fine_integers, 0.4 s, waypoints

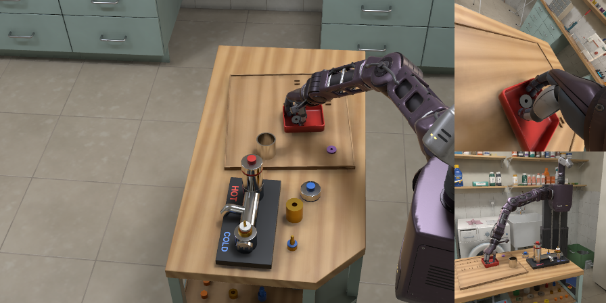R 476 -594 25, 0 0 -100, 75 -67 0, 35, tips 12 15 104, 20 64 105, 5 61 105, -8 34 53, -18 33 47. Base. Camera 118 745 1319, 27 -64 -72, -94 -34 -6
47628,-59372,2510,28676,12817,-48,3539,1230,1474,10443,1954,6409,10529,543,6138,10525,-828,3446,5251,-1837,3345,4712,0,0,0

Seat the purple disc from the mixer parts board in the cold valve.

47645,-59398,5241,28672,12815,-45,3021,1263,1857,10437,1958,6196,10479,542,6057,10479,-827,3388,5540,-1735,3237,4996,0,-13,0
